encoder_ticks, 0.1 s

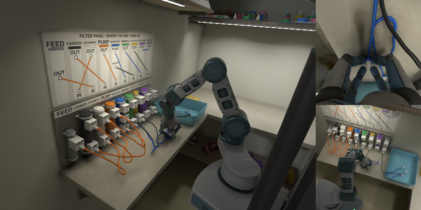R joints 49 -78 24 120 29 38 40, 507 -89 874, 12 -37 -92, 86 -42 28, 22, tips 0 -20 157, 21 0 158, 0 21 158, -20 0 157. Torso joints 579. Base. Camera -102 664 1472, 64 -65 -40, -68 -72 8
2600,1158,2317,3413,2377,2476,2507,22,0,-20,157,21,0,158,0,21,158,-20,0,157,579,0,0,2048

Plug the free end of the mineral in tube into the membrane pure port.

2600,1160,2322,3412,2375,2473,2507,12,0,-14,154,11,0,154,0,11,153,-11,0,153,579,0,0,2048
